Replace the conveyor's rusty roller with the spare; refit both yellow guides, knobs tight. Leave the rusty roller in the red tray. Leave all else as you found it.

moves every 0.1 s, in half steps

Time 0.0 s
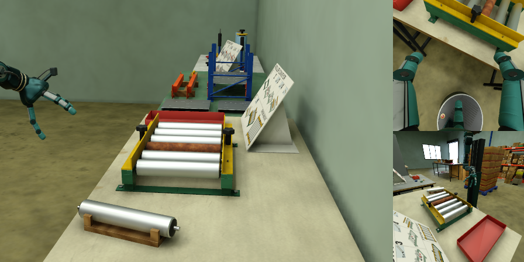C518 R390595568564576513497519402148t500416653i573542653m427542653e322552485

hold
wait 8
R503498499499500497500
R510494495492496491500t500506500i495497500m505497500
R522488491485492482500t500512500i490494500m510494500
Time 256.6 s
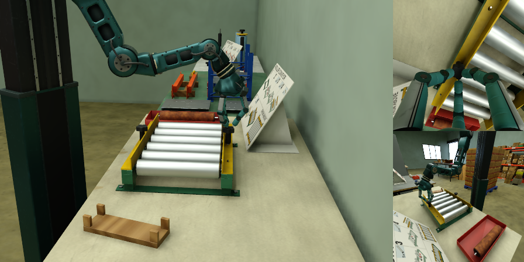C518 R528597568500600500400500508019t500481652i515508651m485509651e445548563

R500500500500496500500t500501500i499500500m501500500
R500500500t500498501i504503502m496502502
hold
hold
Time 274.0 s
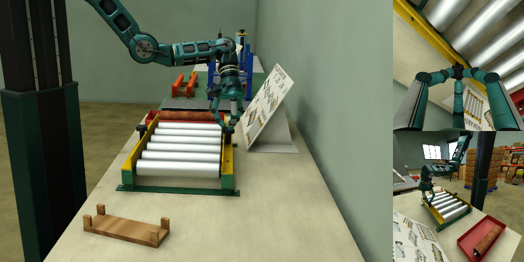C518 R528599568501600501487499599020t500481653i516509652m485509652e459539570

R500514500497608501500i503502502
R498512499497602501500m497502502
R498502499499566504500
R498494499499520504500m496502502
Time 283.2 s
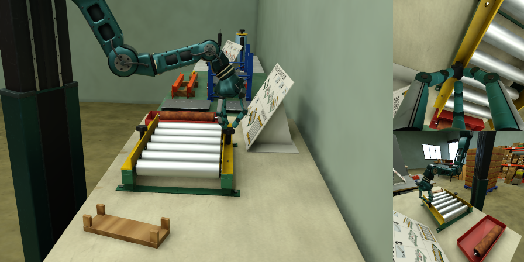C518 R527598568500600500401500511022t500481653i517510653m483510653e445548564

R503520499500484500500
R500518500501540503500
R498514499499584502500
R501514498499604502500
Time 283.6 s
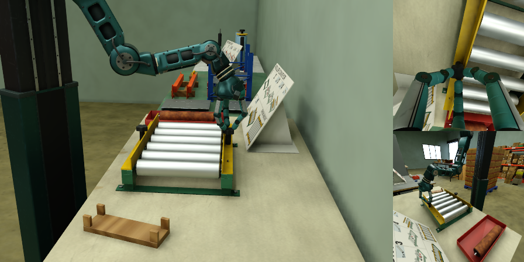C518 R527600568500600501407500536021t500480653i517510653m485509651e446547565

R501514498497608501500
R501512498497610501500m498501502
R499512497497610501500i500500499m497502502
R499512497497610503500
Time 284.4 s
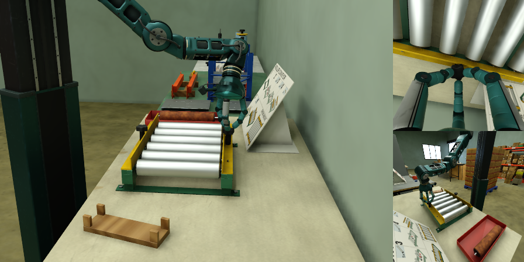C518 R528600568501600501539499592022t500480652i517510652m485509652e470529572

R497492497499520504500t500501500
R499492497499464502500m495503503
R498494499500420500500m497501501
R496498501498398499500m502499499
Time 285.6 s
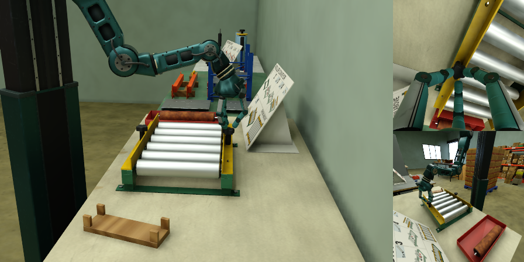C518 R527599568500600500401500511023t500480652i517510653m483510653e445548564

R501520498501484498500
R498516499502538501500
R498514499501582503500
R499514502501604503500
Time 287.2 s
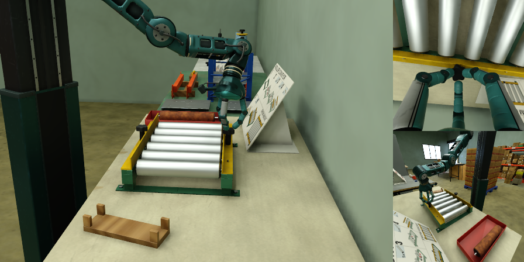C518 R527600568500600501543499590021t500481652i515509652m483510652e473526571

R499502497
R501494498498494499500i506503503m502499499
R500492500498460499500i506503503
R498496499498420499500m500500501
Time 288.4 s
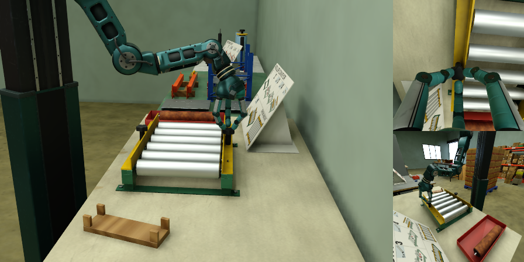C518 R527599568500600500412500548022t500481652i517510652m484509652e447546566

R500516500500540500500
R500514500499582502500
R500514500499602502500i500500501
R500514500499606502500
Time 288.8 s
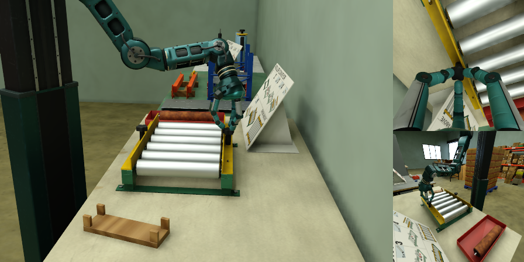C518 R527600568500600501452499588022t500481652i517510652m484509652e453543569

R500514500499606502500
R500514500497606501500
R500514500497606501500
R500512500497600501500t500499500i500500502m499501502
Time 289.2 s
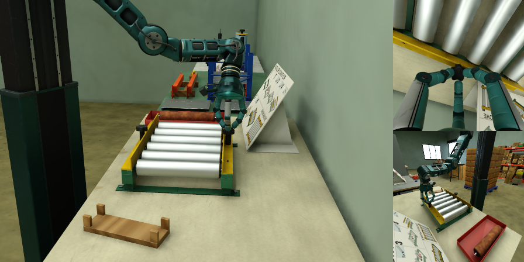C518 R527600568501600501525499597021t500481653i517510652m484509652e467532572

R501512498497564503500
R499512497499526504500m498501502
Rt500501500
Ri502501502m497502502
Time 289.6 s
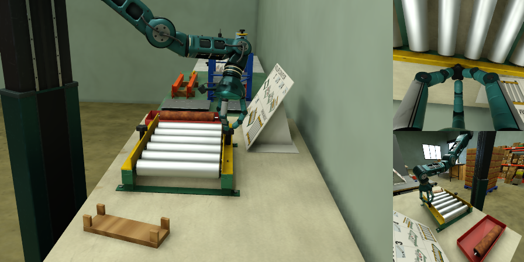C518 R528600568501600501543499590020t500480653i515509652m485509652e472527571

R497512497497502501500t500498500i505503502m494503502
R499502497t500491500i511506502m488507502
R499494497497494501500t500488499i516509501m483510501
R499492497499462502500t500492500i517510501m489506500
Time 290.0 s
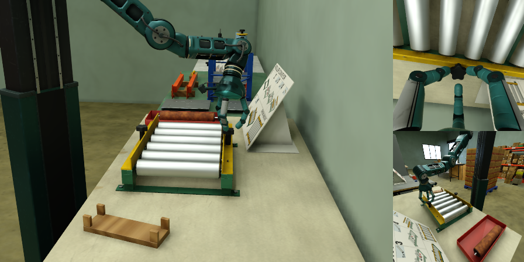C518 R528599568500600501539499592044t500471652i526515653m472516654e471528571

R498494499500428500500i506504500m497501499
R496496501498410499500i499499499m502499499
R496498499498404499500
R498500499500404500500
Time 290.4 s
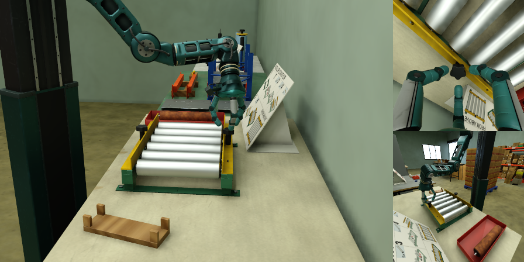C518 R527598568500600500474500596047t500469653i528516653m472516652e460538571

R501504498500412500500i498499500
R501516498500444500500
R498526499
R498526499501498498500
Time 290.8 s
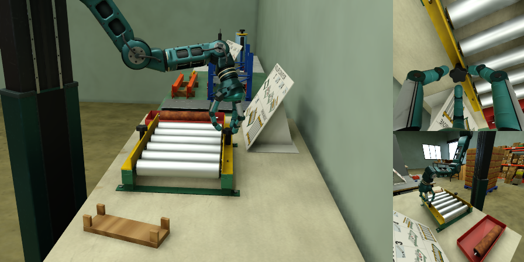C518 R527602568499600500443499582046t500469653i527515653m473516652e453543569

R500518500
R500510500
hold
hold
Rt500503500i497498500m502499500
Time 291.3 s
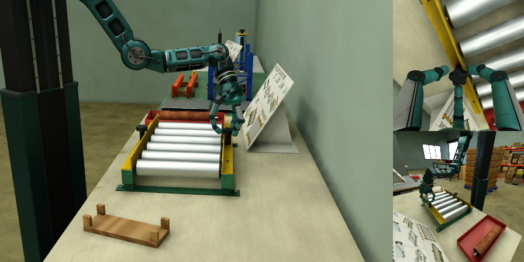C518 R528604568500600500443500582045t500469653i526515653m473516652e453543569

Rt500506500i495497500m504498500
Rm504498500
Rt500506500i495497500m504498500
Rt500506500i499500500m504498500
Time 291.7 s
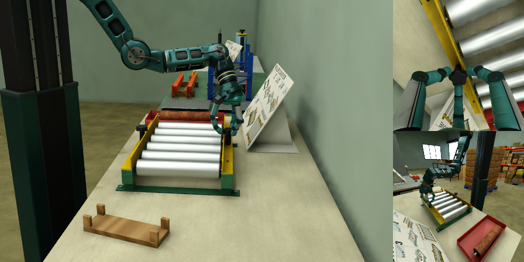C518 R527604568500600500444500583035t500475653i523513653m477513652e453543569

Rt500501499m504498500
Rt500500499m504497500
Rt500509497i489494496m508496497
Rt500521491i475486487m521488488
Rt500526488i470482482m527485483
R500498500500504500500i471483482m527485483
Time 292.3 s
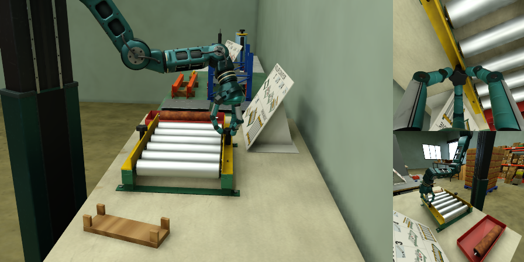C518 R527604568500600500444500583030t500477653i521512653m480512652e453543569

R500498500500530500500t500525487i471483481m527484482
R499498502500556500500t500526486i469482479m529483480
R499498502500568500500t500529484i466480476m533481477
R502498501500572500500t500532481i463478472m535479473
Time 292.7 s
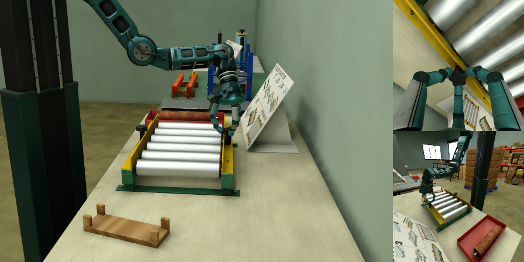C518 R527604568500600500474500596030t500478652i521512652m480512652e458539570

R502498501500572500500
R502498501500572500500
R502498501499574502500
R502498501499570502500
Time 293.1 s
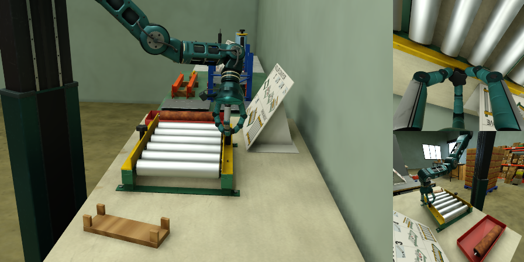C518 R527604568500600500525500597030t500478652i521512652m480512652e469530572

R501498498500546500500
hold
hold
hold
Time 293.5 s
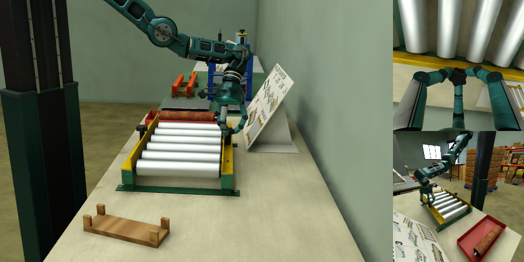C518 R527604568500600500542500591030t500478652i521512652m480512652e473526572

Rt500517492i479488489m520488489
Rt500499500i499500500m501500500
Ri501500500m499500500
Rt500499500i501501500m499501500
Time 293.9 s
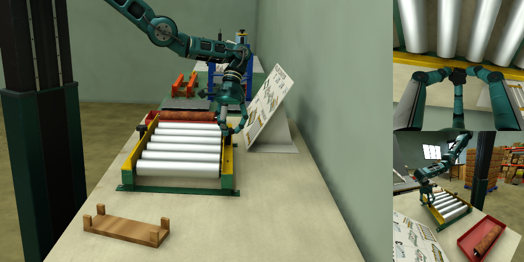C518 R527604568500600500543500590034t500475653i523513653m478513652e473526572

Rt500499500i501501500m499501500
Rt500498499i501501499m499501499
Rt500494499i504502499m495503499
Rt500494500i504503499m494503500
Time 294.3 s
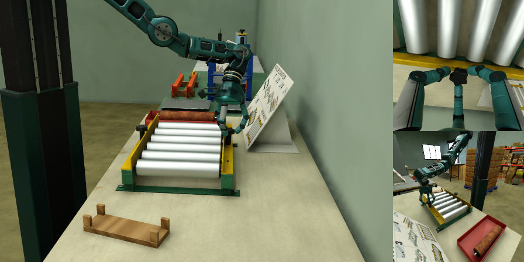C518 R527604568500600500544500590042t500471652i526515652m475514652e473526572

Ri503502500m496502501
R499498502i501501500
hold
R499500502m501500500
hold
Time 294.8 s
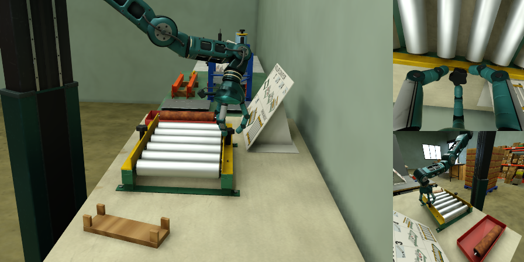C518 R527603568500600500544500590047t500469652i528516652m472516653e473526572

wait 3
R501500498
hold
R502500501
hold
hold
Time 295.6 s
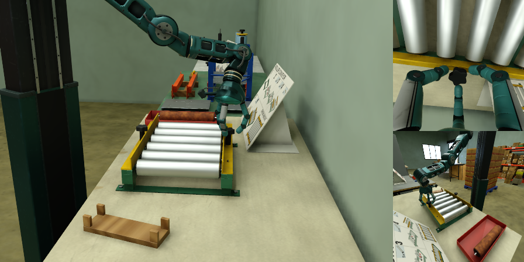C518 R528604568500600500544500590047t500469652i528516652m472516653e474525572

hold
R500482500t500494500i504503500m495503500
R501464498501500498500t500488500i509505500m490506500
R504460495503498486500t500484500i513508500m486508500
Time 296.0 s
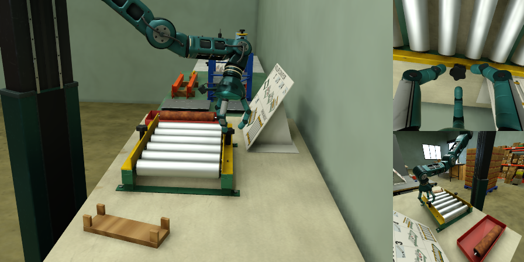C518 R528599568502600500543499590062t500460653i533519652m466520653e472527572

R506462494505496474500t500483500i515509500m485509500
R498464493505494468500t500483500i516509500m484509500
R481464494504496463500t500483500i516509500m484509500
R468466494503498461500t500483500i516509500m484509500
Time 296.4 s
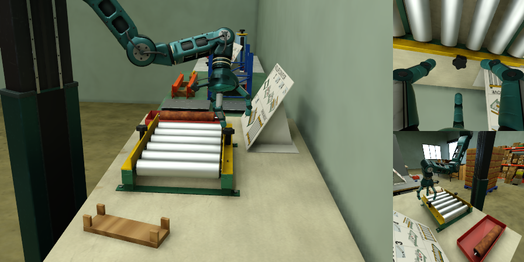C518 R527591567526596504539486591106t500438653i552530653m447531653e457540569

R455464495502500456500t500483500i516509500m484509500
R435456499501504454500t500484500i516509500m484509499
R418448500502506452500t500486500i513508500m488507499
R411444500502504450500
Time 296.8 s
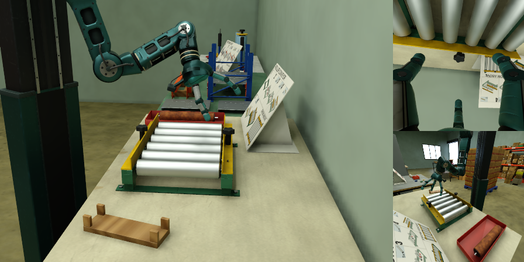C518 R514580567557582504534473590148t500418653i572541653m429541652e432552565

R414448498503502453500m497502500
R417454497505502455500t500499500
R425462496505500460500
R444472496506500470500
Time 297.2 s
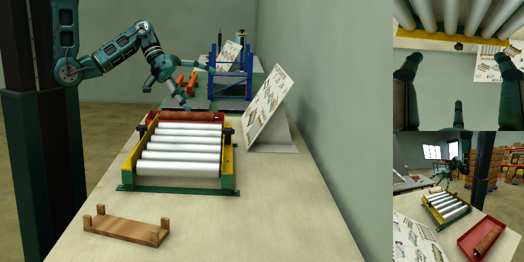C518 R497570566579561505524461589148t500416653i573542653m427542653e403555557

R465484497504500482500
R485494499
R497500501501498498500
hold
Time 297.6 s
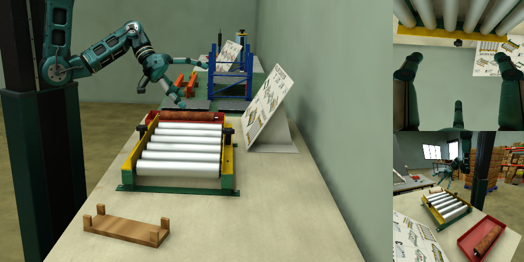C518 R494569566582557506522458588148t500416653i573542653m427542653e395554553

R500502500500500500500
R500500500
hold
hold
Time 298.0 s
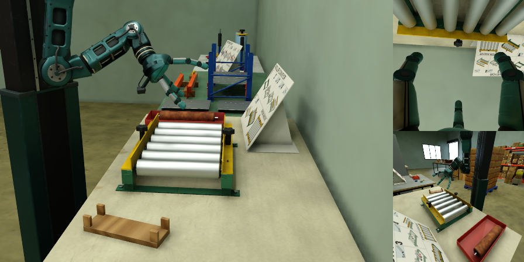C518 R494569566582557506522458588148t500416653i573542653m427542653e395554553

hold
hold
hold
hold
hold
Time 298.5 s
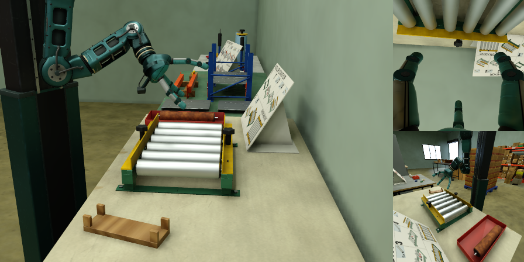C518 R495569566582557506522459588148t500416653i573542653m427542653e395554553

hold
hold
hold
hold
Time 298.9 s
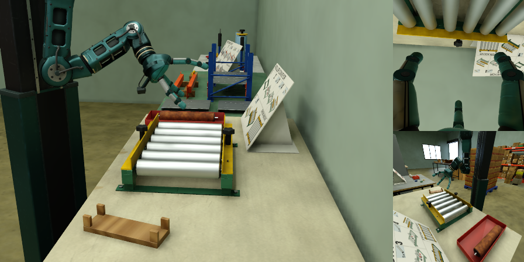C518 R495569566582557506522458588148t500416653i573542653m427542653e395554553

done
